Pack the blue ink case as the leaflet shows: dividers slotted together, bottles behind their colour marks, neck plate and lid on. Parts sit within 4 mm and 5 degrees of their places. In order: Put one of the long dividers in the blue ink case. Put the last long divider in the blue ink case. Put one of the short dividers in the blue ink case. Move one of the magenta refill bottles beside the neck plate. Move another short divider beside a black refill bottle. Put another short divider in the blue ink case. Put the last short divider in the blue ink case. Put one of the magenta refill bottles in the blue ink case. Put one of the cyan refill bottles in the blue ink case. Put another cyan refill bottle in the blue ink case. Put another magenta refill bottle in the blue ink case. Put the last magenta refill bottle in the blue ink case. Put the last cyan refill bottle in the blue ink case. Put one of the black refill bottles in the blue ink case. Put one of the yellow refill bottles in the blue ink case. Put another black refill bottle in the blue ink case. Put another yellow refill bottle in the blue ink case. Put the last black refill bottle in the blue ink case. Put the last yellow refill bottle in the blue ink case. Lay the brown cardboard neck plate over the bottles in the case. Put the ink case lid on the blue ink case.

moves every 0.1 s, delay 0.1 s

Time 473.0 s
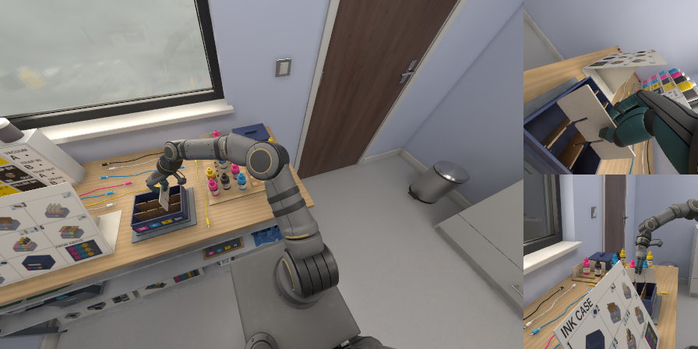C551 R405641342489599507406492467000t512534604i520546605m505546605e505578322

R500506500
R500506502
R500505503502500501500
R501505501504500502500
R502505498507500502500
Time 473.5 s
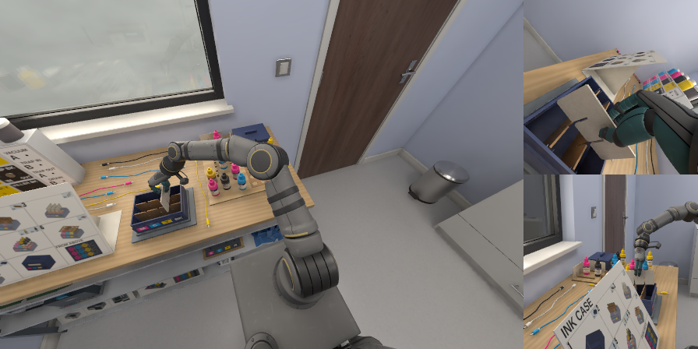C551 R405644343488599504406490466000t512534604i520546605m505546605e505581324

R503506496508500503500
R503506496509500503500
R502506497
R502507497
R501507498501500500500
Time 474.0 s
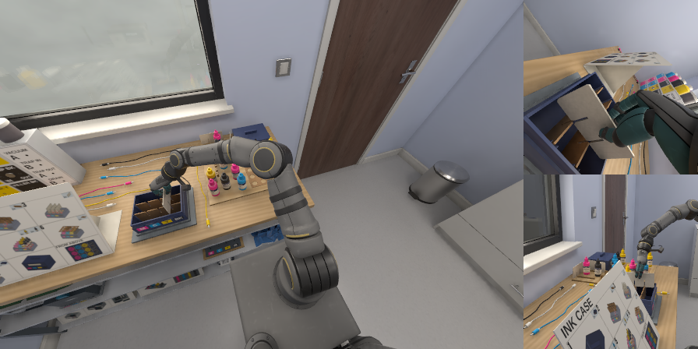C551 R406646342484598515407490465000t512534604i520546605m505546605e507578323

R501507499
R501506500
R501507500
R501507500
R500507500
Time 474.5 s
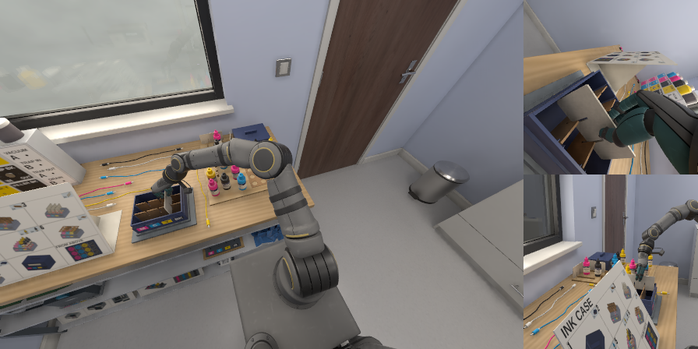C551 R406649342484597516407490465000t512534604i520546605m505546605e507578323

R500507500
R500507500
R501507500
R501507500
R501507500
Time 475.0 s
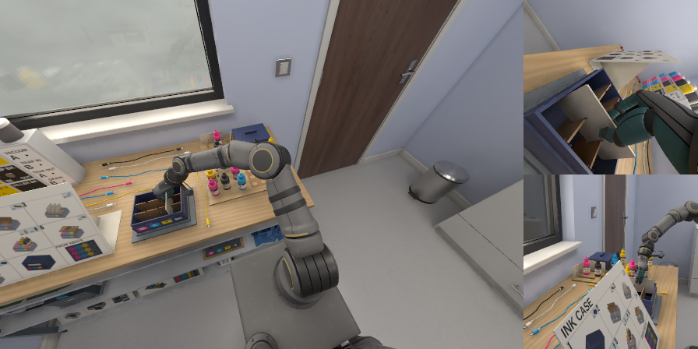C551 R406653342484597516407490465000t512534604i520546605m505546605e506580324

R501507500
R501507501
R501506501
R501506501
R501506500
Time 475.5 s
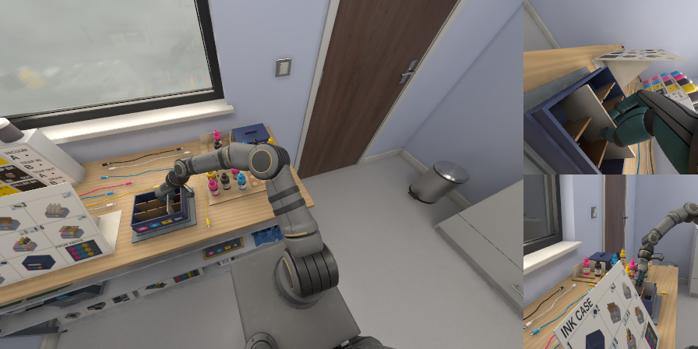C551 R406656342484597516407490465000t512534604i520546605m505546605e506581325

R501507500
R501507500
R501507500
R501507500
R501507500
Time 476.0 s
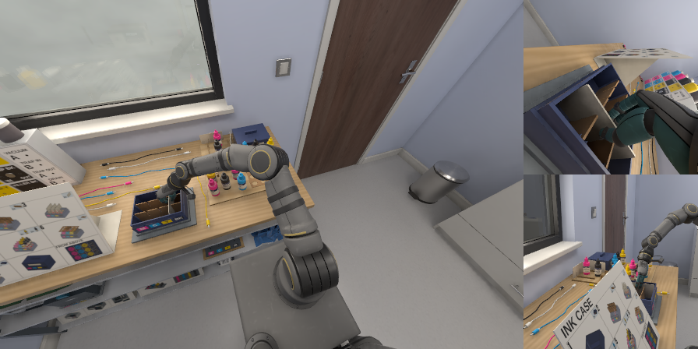C551 R406659342484597516407490465000t512534604i520546605m505546605e505583325

R501506500
R501504501
hold
hold
R501500500
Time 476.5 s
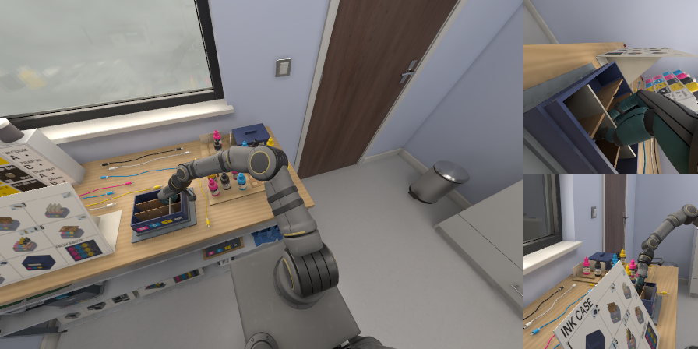C551 R406661342484597516407490465000t512534604i520546605m505546605e505584326

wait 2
Rt500504499i500497499m500497499
R500500501t500501500i500499500m500499500
Rt500499500i500501500m500501500
R501497501t500499500i500502500m500502500
R501486500t500498500i500503500m500503500
R501472500t500497500i500503500m500503500
R500457500t500493500i500506500m500506500
R501449500
